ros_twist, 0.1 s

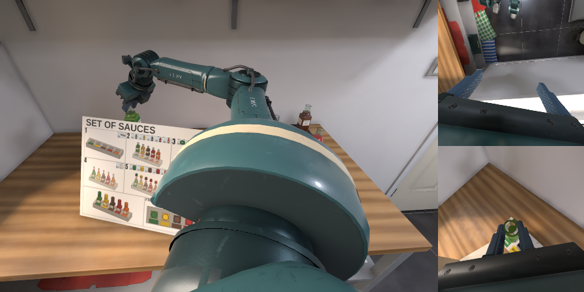R 520 -646 1090, 62 -18 -76, -29 -96 -1, 25. L 459 188 1254, 0 0 -100, 0 100 0, 110. Base. Head -76 36. Camera 51 -85 1398, 20 -78 -59, -97 -25 0

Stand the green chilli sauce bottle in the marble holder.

right_twist: {linear: {x: 0.034, y: 0.024, z: -0.058}, angular: {x: 0.02, y: -0.05, z: 0.10}}
right_gripper: {position: 0.016}
left_twist: {linear: {x: 0.000, y: 0.000, z: 0.000}, angular: {x: 0.00, y: 0.00, z: 0.00}}
left_gripper: {position: 0.110}
cmd_vel: {linear: {x: 0.000, y: 0.000}, angular: {z: 0.00}}
head: {pan: 0.00, tilt: 0.00}
